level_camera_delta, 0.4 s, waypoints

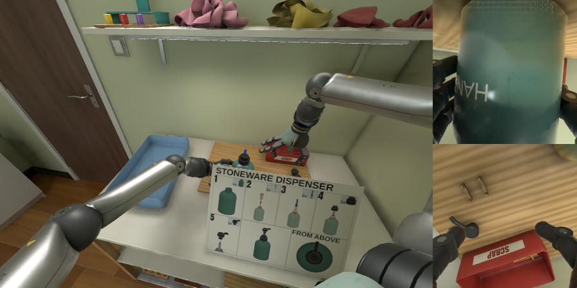R 287 460 495, -5 99 9, -88 -9 46, 71, tips 0 -50 145, 23 99 132, 0 39 146, -23 102 129. L 115 538 482, 86 43 27, -30 1 95, 87, tips 0 56 145, 23 -49 146, 0 -49 146, -23 -48 147. Base. Head -20 38. Camera 625, 0 62 79, 100 0 0

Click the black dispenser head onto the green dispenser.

R564549525494479494479t500514499i500504497m500491500r500500500 L500500500500500500485t500465497i500519499m500518499r500520498 B500500500 E501500
